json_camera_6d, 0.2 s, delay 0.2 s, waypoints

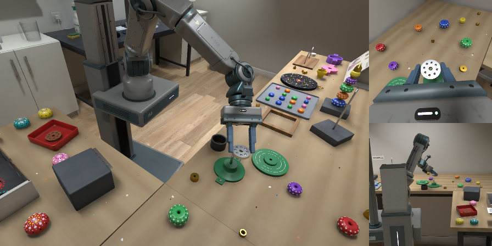R 163 74 609, -3 98 -21, -100 -4 -4, 50. Camera 525, 6 -80 -60
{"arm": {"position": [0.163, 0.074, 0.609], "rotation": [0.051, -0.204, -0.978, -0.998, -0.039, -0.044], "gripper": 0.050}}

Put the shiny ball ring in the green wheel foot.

{"arm": {"position": [0.149, 0.077, 0.634], "rotation": [0.061, -0.196, -0.979, -0.998, -0.027, -0.057], "gripper": 0.040}}
